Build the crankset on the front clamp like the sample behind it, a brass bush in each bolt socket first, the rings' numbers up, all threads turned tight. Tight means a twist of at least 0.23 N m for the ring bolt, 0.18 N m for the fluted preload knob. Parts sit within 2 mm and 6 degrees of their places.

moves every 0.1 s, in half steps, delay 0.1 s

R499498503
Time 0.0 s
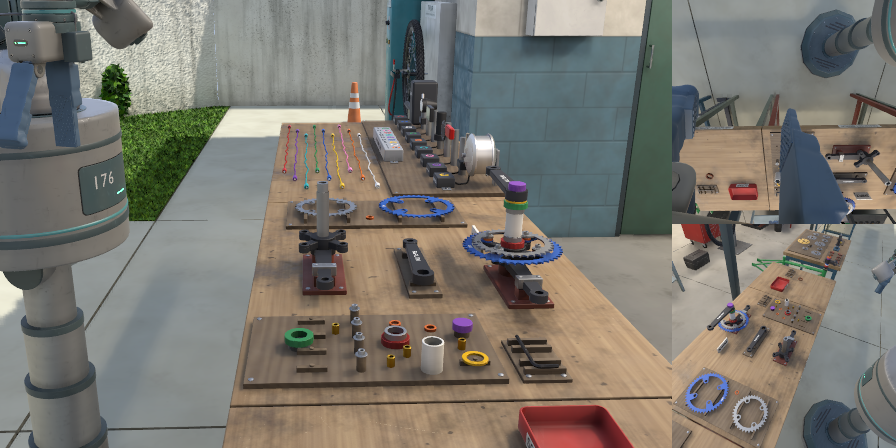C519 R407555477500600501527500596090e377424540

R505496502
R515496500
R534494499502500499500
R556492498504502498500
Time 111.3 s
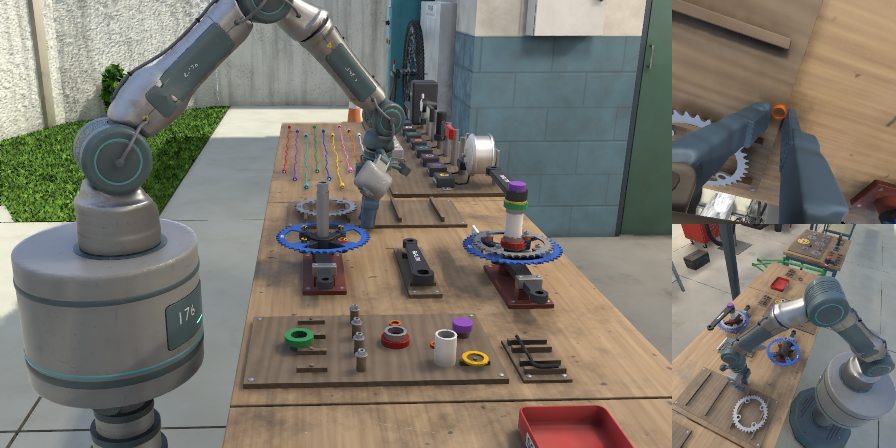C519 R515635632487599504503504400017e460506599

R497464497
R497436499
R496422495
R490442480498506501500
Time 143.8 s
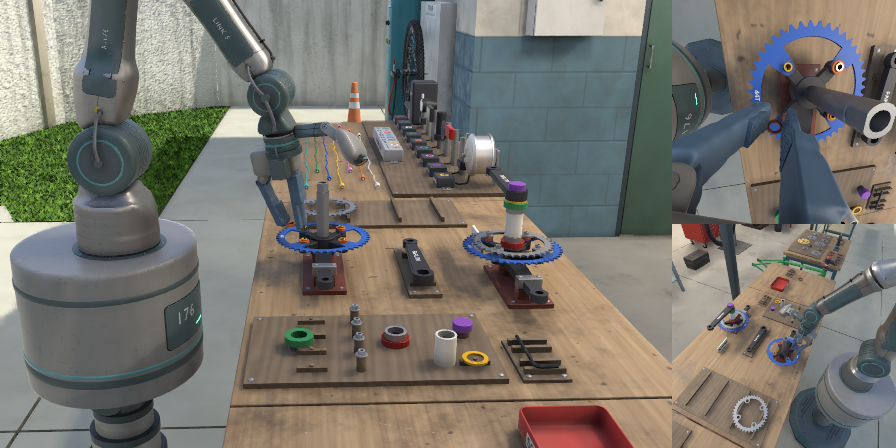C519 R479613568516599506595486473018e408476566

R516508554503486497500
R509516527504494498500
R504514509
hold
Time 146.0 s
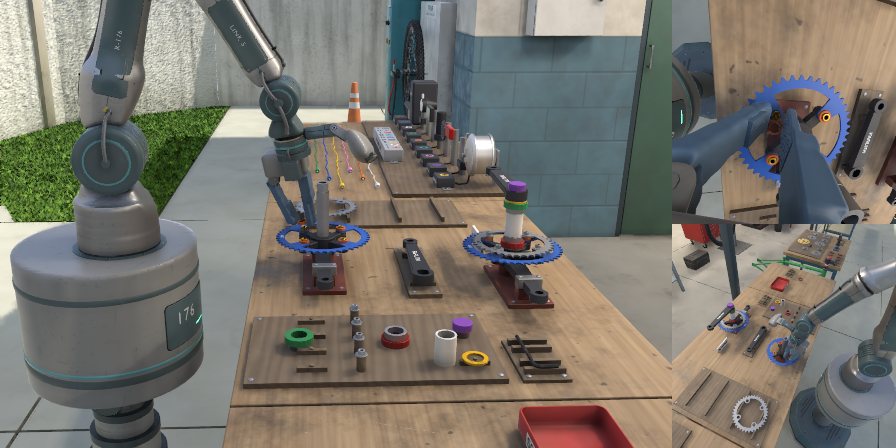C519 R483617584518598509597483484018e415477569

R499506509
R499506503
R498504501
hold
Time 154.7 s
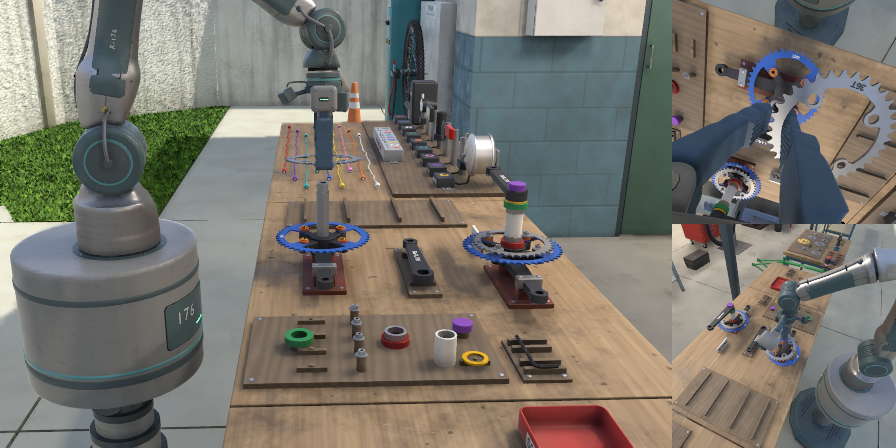C519 R492587575501599489496511599017e410476569

R500554416494500500500
R501594450
R500608480
R497600497497500499500
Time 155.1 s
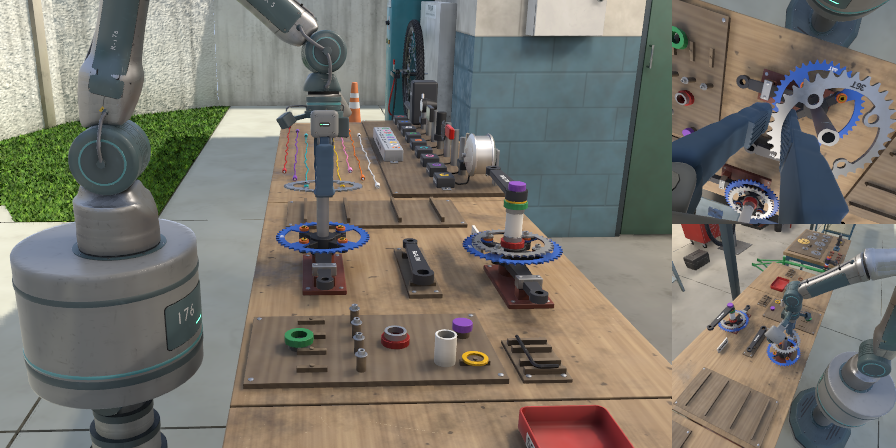C519 R491600560499599486497514599017e414477567

R496580502
R496554502
R498534501
R498514501
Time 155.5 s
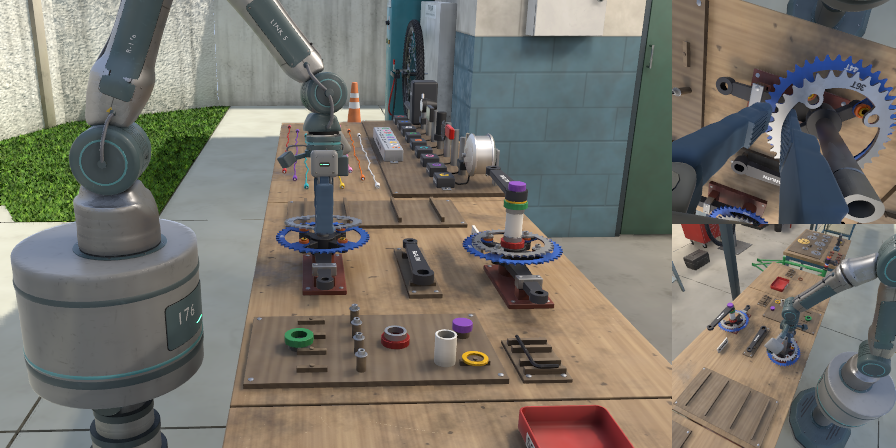C519 R491615560500599485497515599017e427480567

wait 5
R497498499
hold
hold
R498502501502498499500
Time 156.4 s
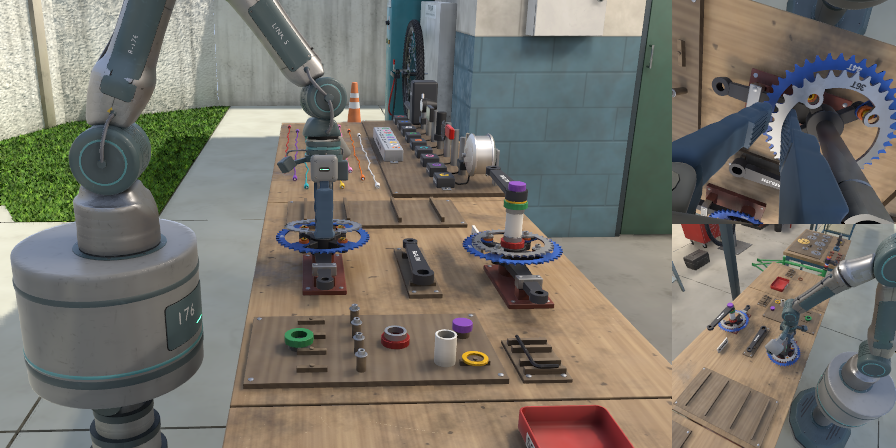C519 R491616560500599485497515599017e428481567

R498506501503496501500
R498506501
R497504499
R497502499
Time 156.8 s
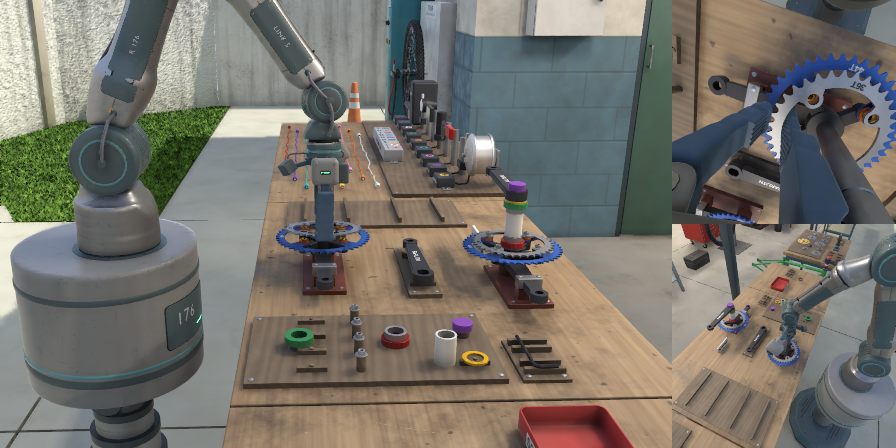C519 R491618560500599486495514599017e429481567

hold
R497500499
R497500497
R498500496
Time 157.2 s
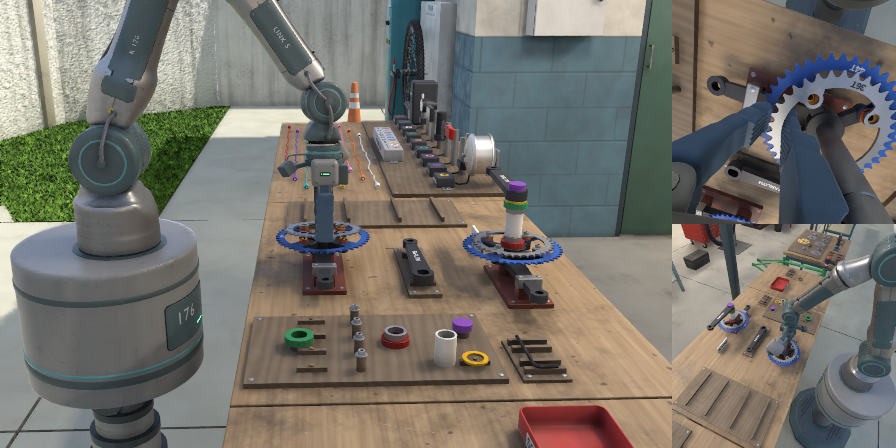C519 R491618560500599487495513599017e430481567

hold
R498498496
R497498497
R497500497
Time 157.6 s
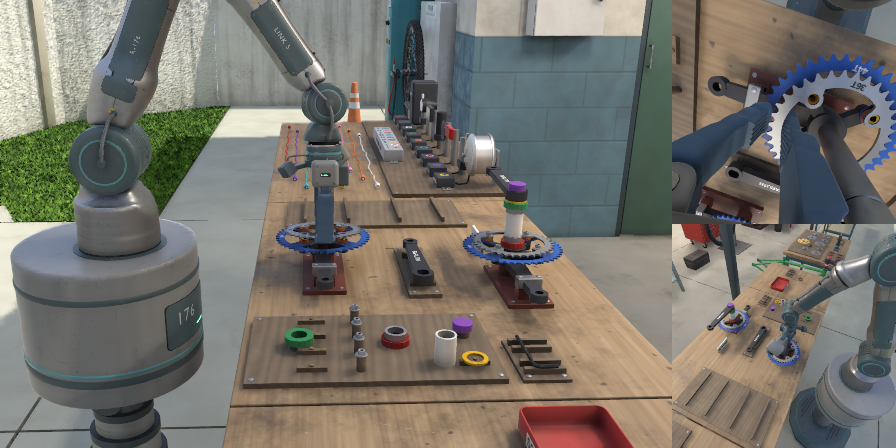C519 R491619560500599486495514599017e430481567

R498500496502500499500
R498502496504500500500
R499504498506500500500
R499506498508500499500
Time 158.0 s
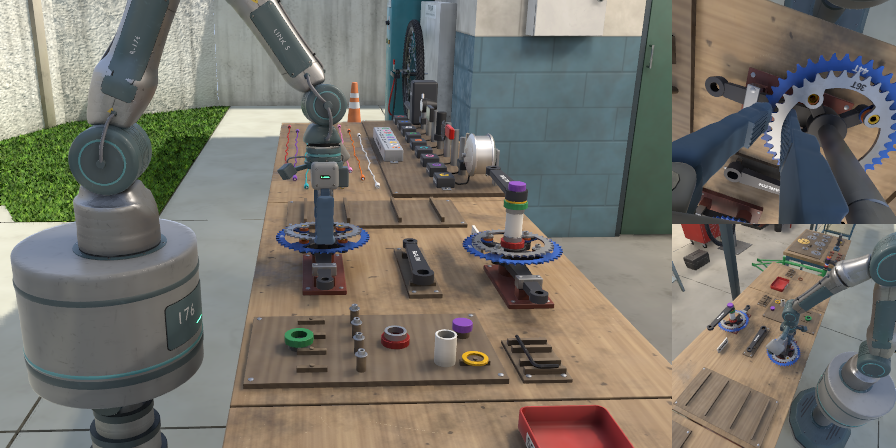C519 R491619560500599488495511599017e430482567

R500504500506500500500
R500504500504500500500
R498502501504500500500
R496500502
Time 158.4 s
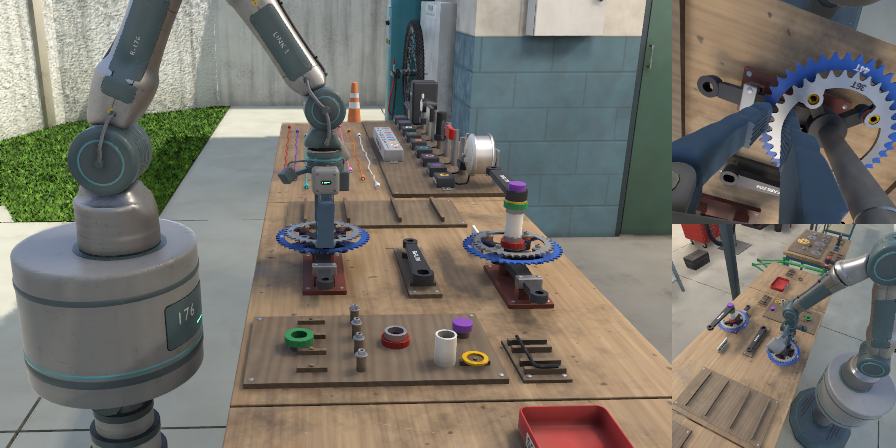C519 R491621560499600494494506600017e432482565

R494500502
R496500500502500499500
R495500498
R497500497
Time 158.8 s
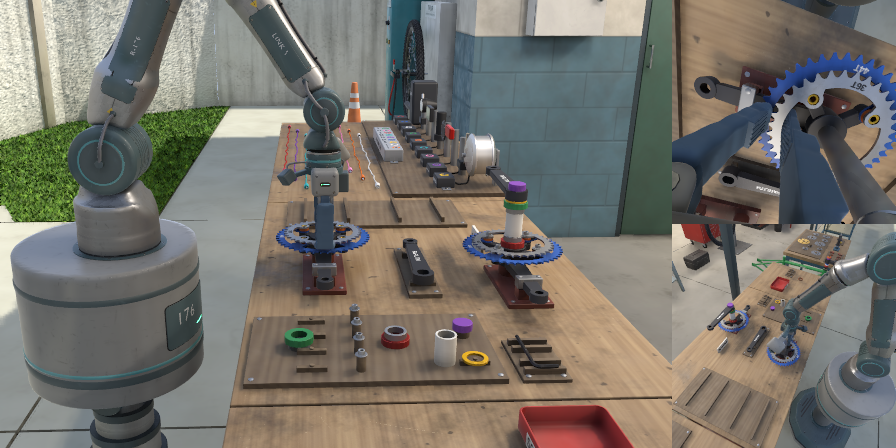C519 R491621560500600496495504600017e432482565

hold
R498500496
R499500498502500499500
R500500500
hold
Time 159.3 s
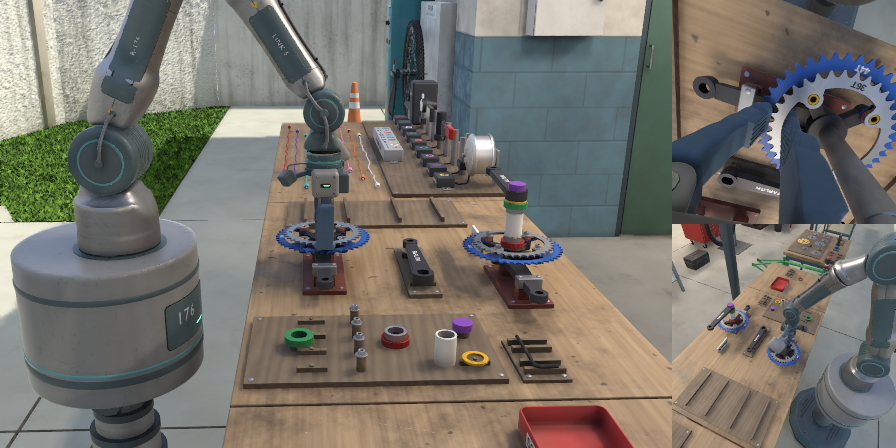C519 R491622560500600497495503600017e432482565

R498498501500500500500
R496498500
R496498500502500499500
R497498499
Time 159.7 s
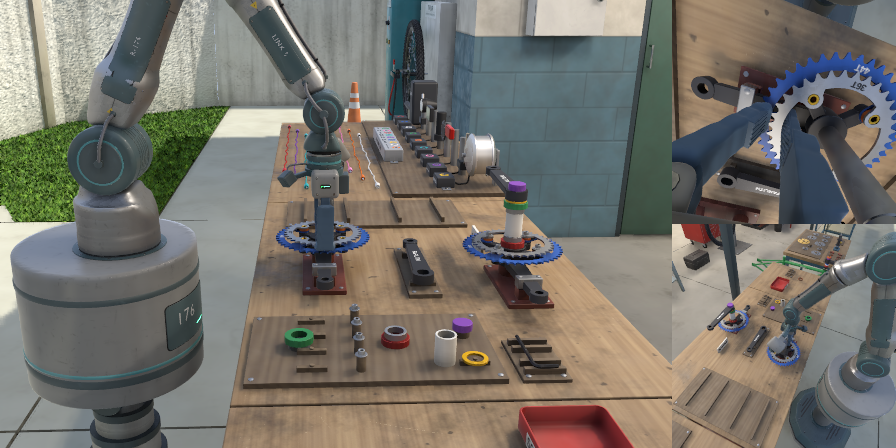C519 R491622560499600497495503600017e432482564

hold
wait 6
R497498499500500500510
R497498499500500500509
hold
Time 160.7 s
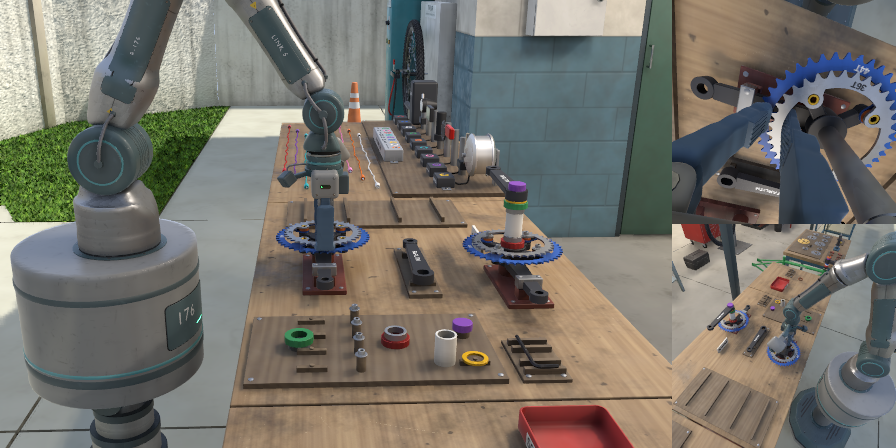C519 R491622560499600498495502600018e432482564

hold
hold
R498500501
R497498503
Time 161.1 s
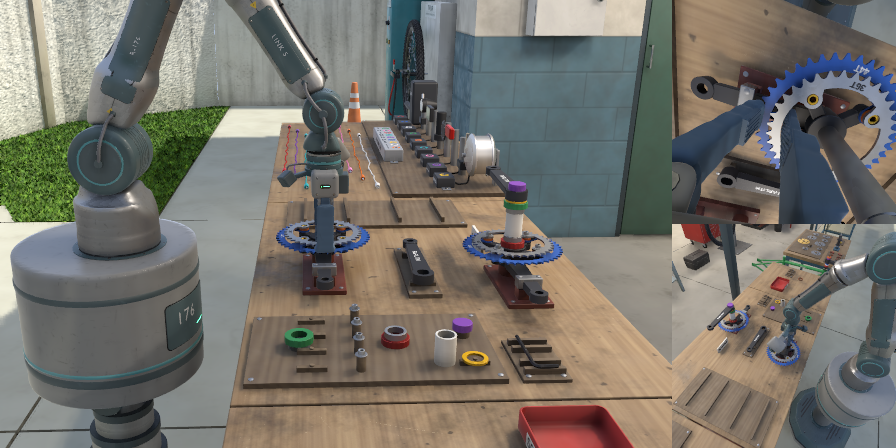C519 R491622560499600498495502600026e432482564

R497494503
R499484503
R498468501
R497460499
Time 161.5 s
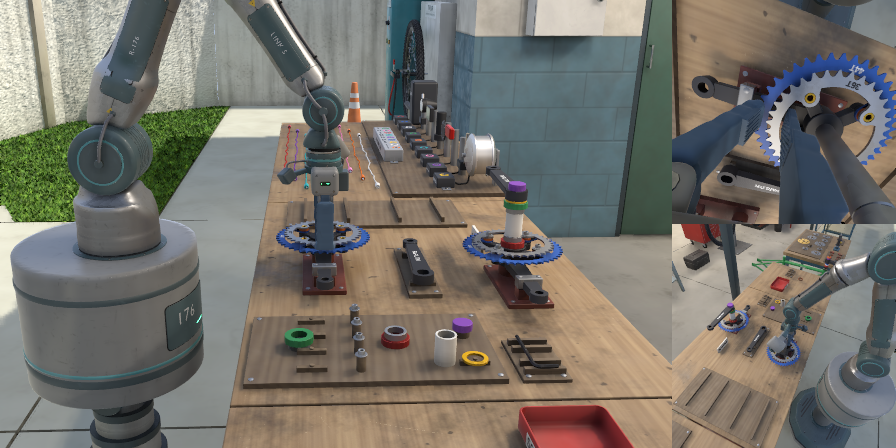C519 R491620561499600498495502600026e431482565

R497468499
R503482501
R514494507502502499500
R522502512
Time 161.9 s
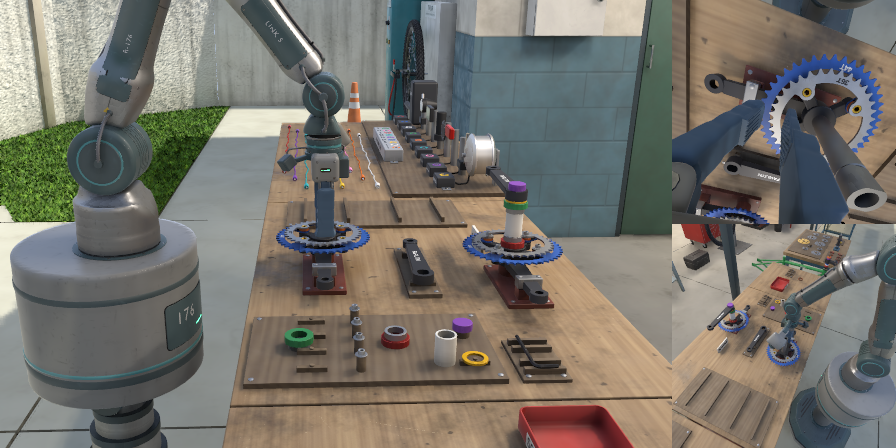C519 R492614561500600498495502600026e426480565

R531506517502502499500
R531506517503502501500
R525502513
R514500507
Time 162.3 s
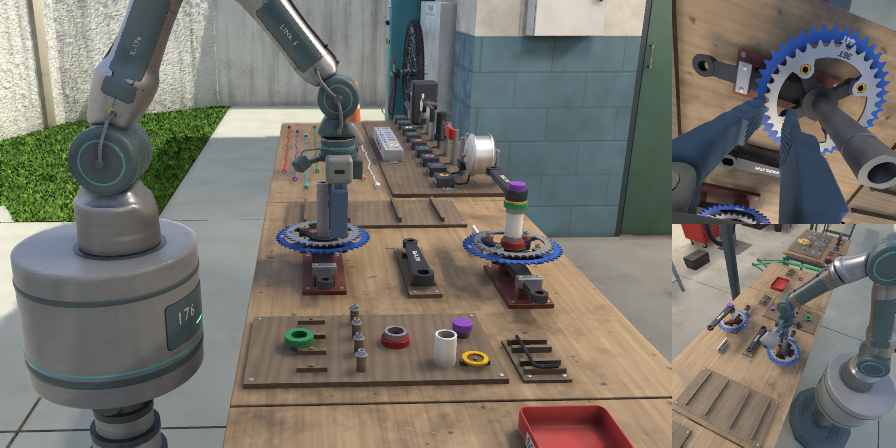C519 R498616564499600500497500600026e432482565

hold
hold
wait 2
R497500499
R497502499
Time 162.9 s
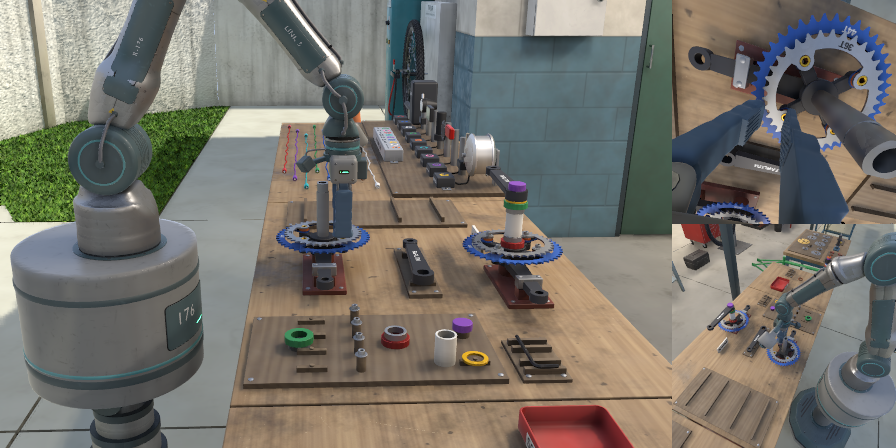C519 R500616565499600500497500600026e433483566

R497504499
R498504501
R498506501
R497506499
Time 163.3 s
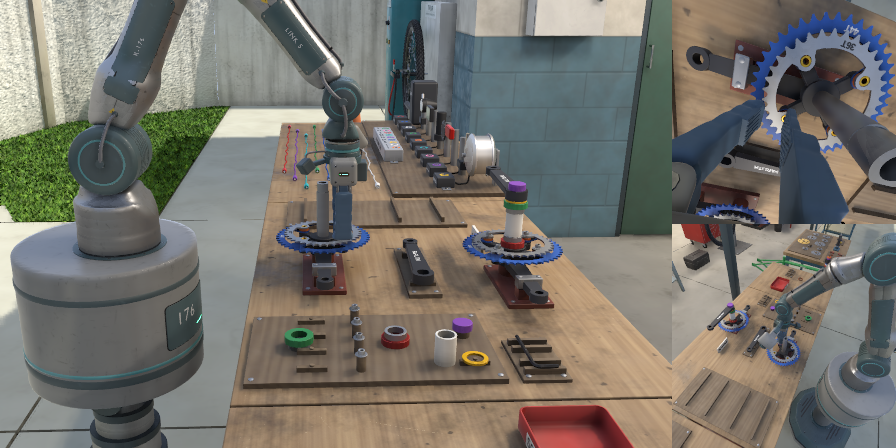C519 R500617565499600500497500600026e434483566

hold
R497498499
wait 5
R498494501
R498480501
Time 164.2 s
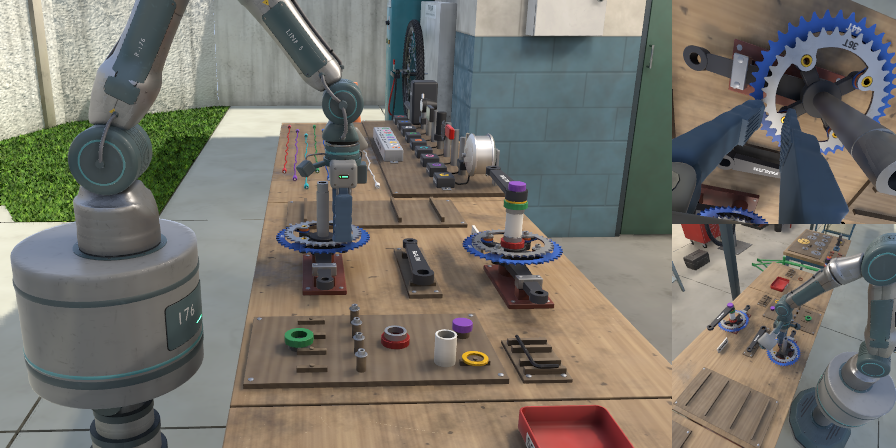C519 R500618565499600500497500600026e435483566

R498466496502502499500
R499474481506508500500
R501494461511516500500
R506508430521530498500
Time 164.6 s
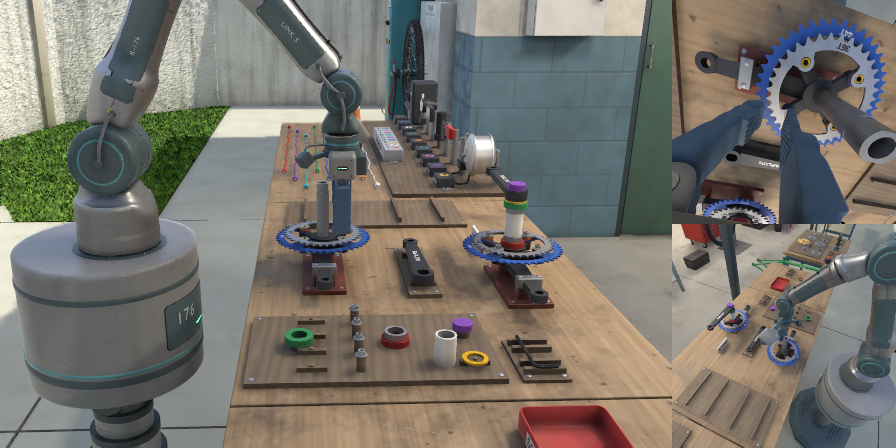C519 R500613564500600502499498600026e432482565

R506512406529542497500
R507512391532546493500
R508512388531548491500
R508512390530550488500
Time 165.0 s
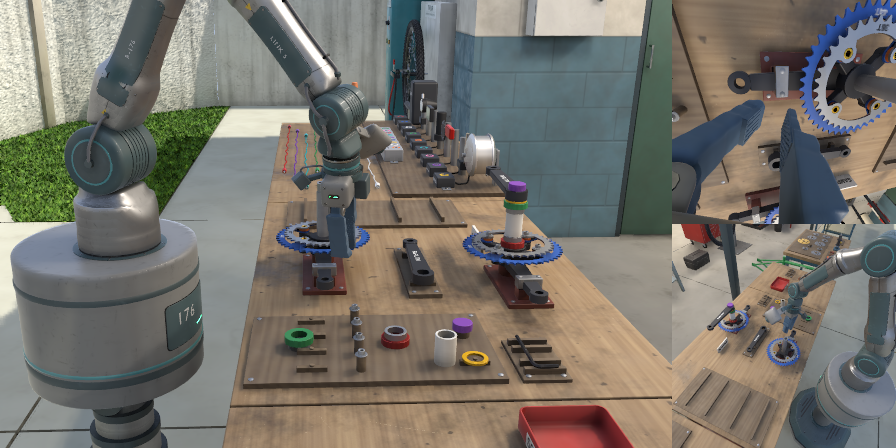C519 R501616546505598520525479594026e434484553

R508512390529548486500
R510512394525546483500
R510512400523544482500
R508512416517538484500
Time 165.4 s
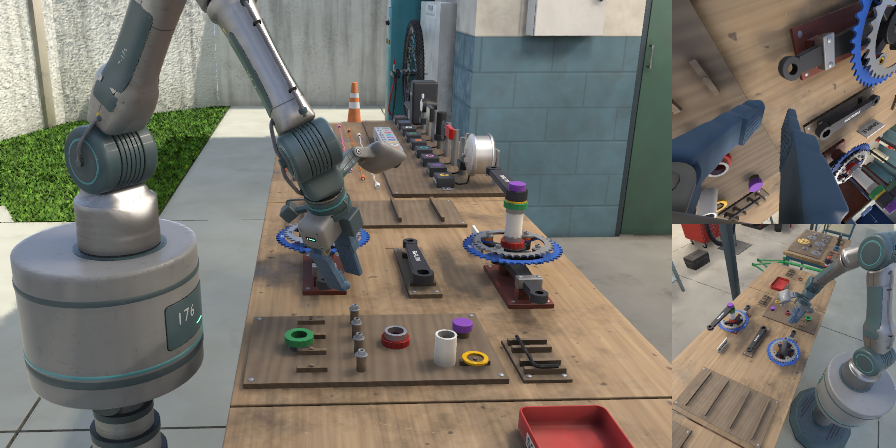C519 R503619520528589537555454570026e436489536

R506516437512528486500
R503518466505516491500
R502520488
R500512500500502500500
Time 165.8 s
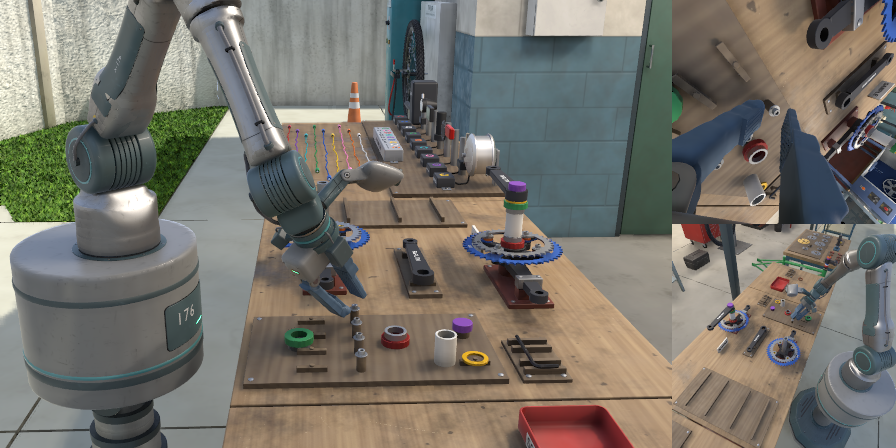C519 R504623508542582538561443555026e436494525

hold
hold
hold
hold
hold
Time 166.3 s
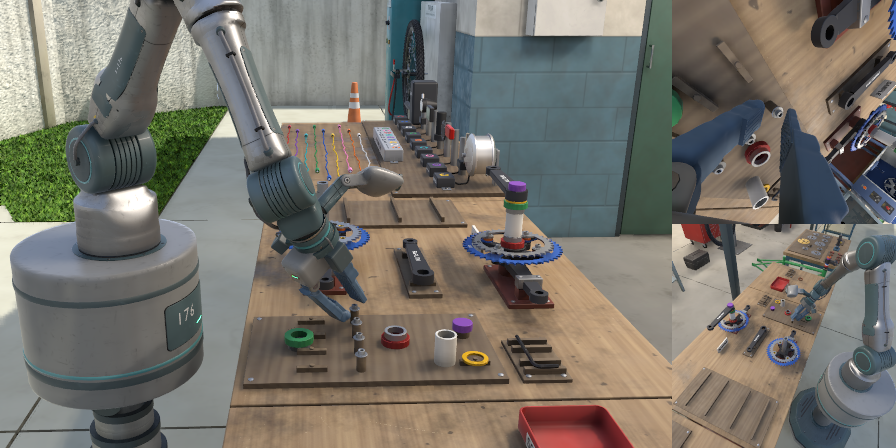C519 R504625508542583538562444555026e437495523

R500498506
hold
hold
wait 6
R500502504500500500495
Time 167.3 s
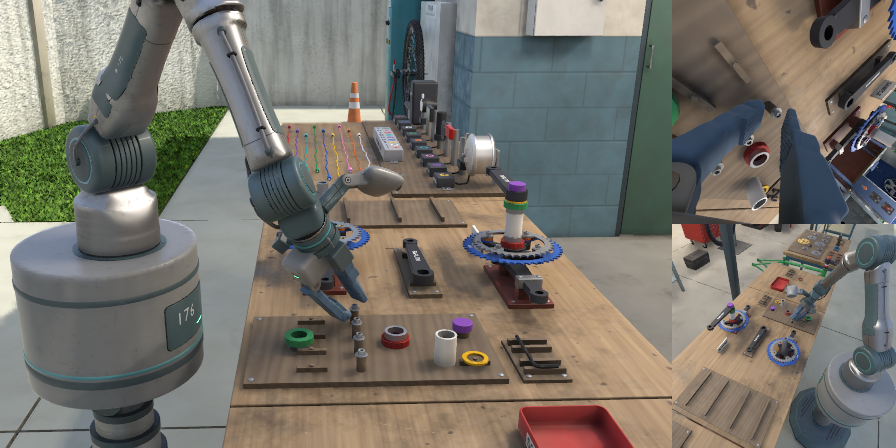C519 R505625508542583538562444555026e437495524

R502506506
R503510507
R504512509
R503510507
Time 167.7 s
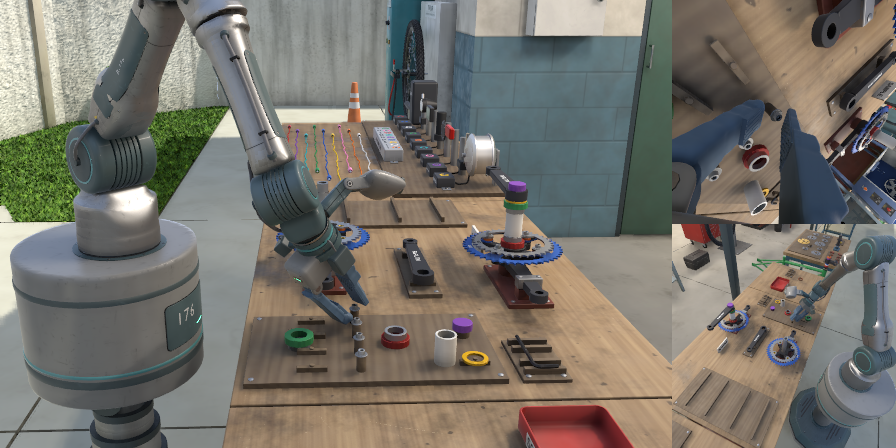C519 R505626509541583538562444555026e438495523

R499506503
R498500501
hold
R499496503497500499489
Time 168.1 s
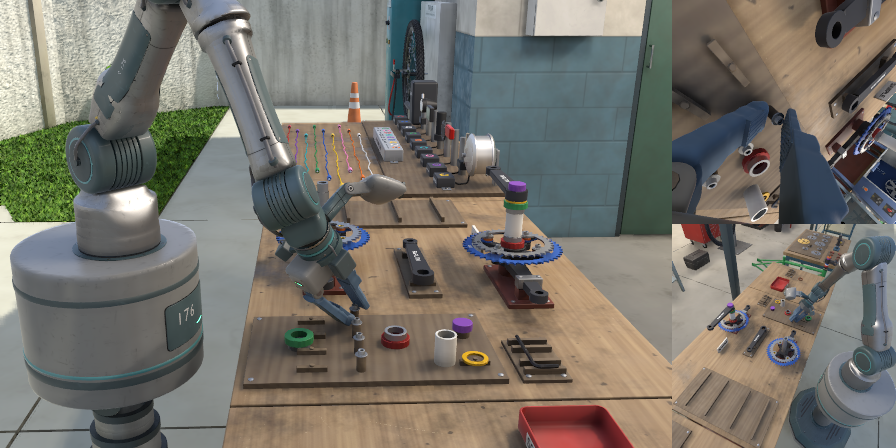C519 R506628509541583538562444555021e439496523

hold
R499498503500500500500
hold
hold
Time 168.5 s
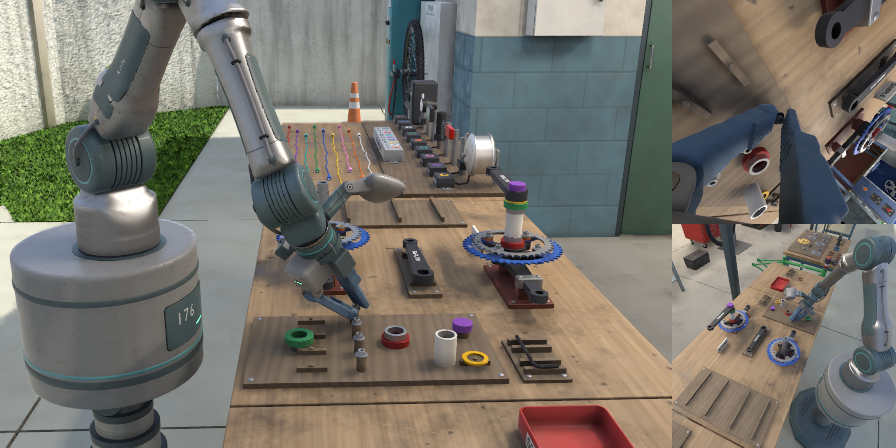C519 R506628509542583538562444555011e439496523

R499500503500500500497
hold
hold
R500500504500500500515
hold
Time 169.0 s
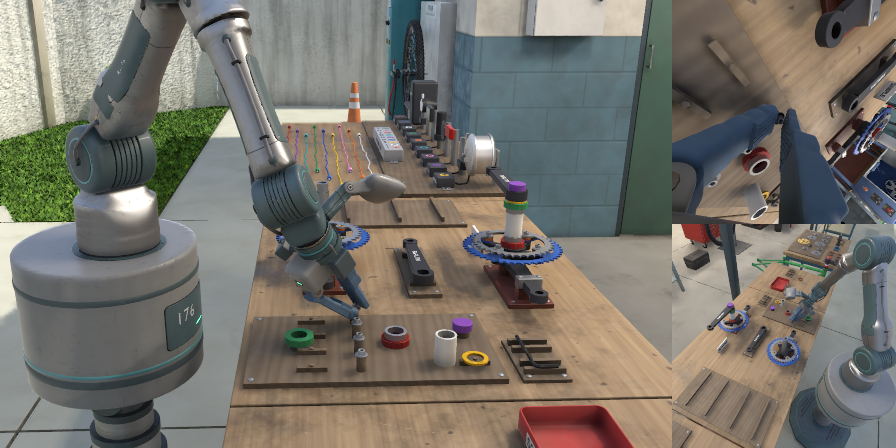C519 R506628509542583538562444555010e439496523

hold
hold
hold
R498496501
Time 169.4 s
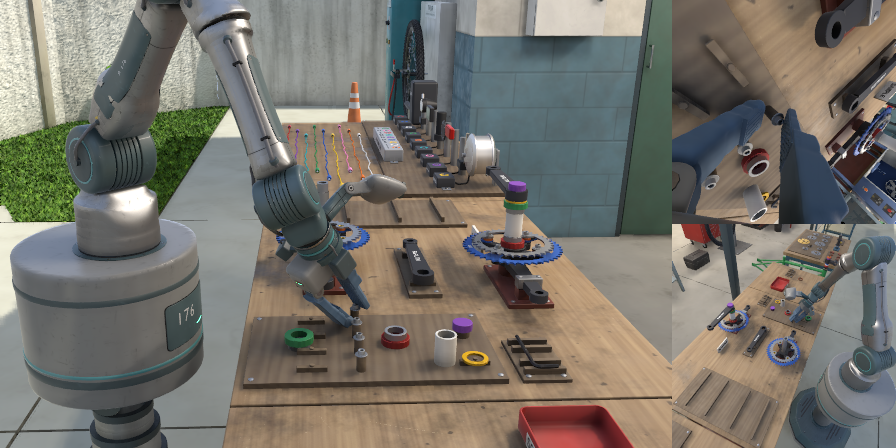C519 R506628510541583538562444555025e439496523

R498492501
R497486499
R495482498
R492480497
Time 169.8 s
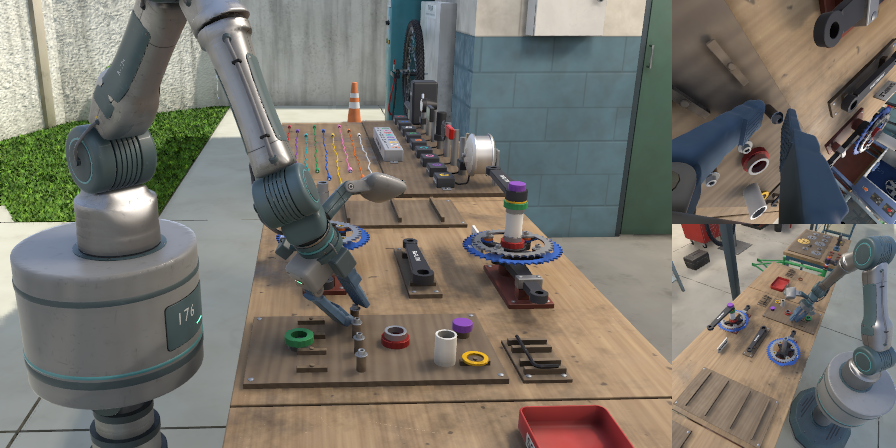C519 R506627509542583538562444555025e438496523

R493484499
R496492500
hold
hold
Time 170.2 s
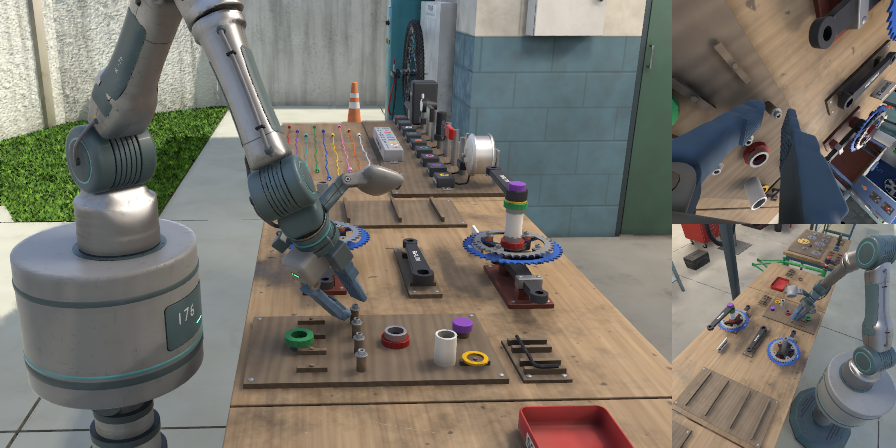C519 R505624508542583538562444555025e437494524

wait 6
R500502504499500498496
R502506506
R505510507
R506512508
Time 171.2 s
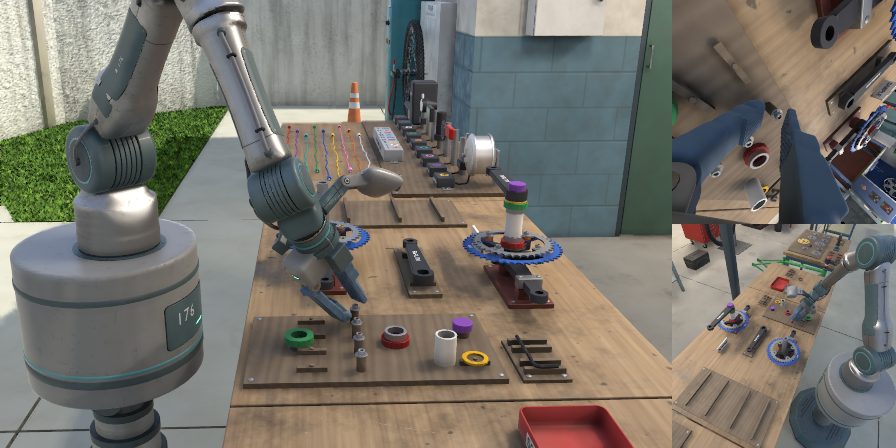C519 R505625509542582538561443555025e437495524

R503510507
R500506504
R498502501
hold
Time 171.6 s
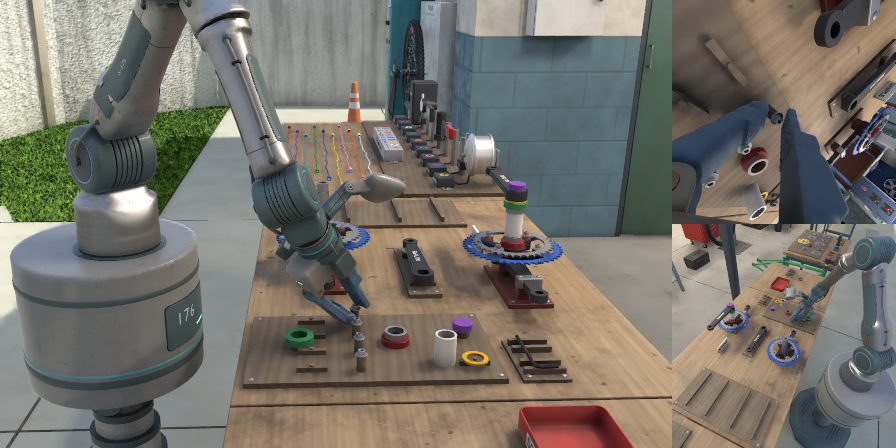C519 R506628510542582538561443555021e439496523

hold
R499496503498500501488
hold
R499498503
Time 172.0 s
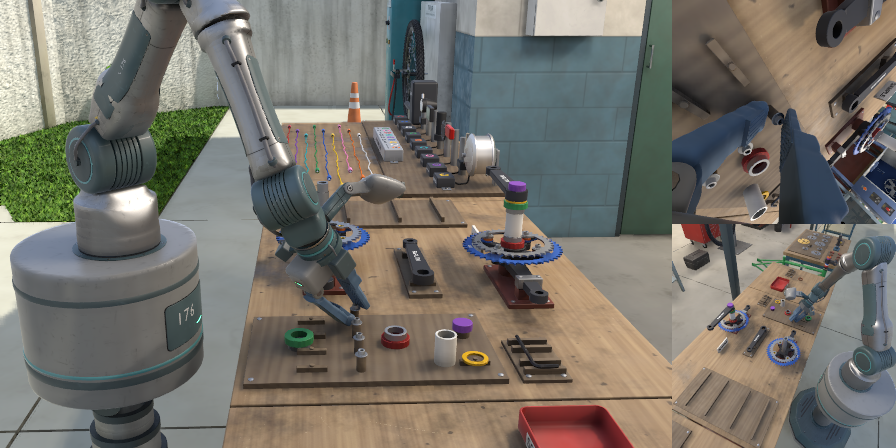C519 R506628509542583538562444555021e439496523

hold
hold
hold
hold
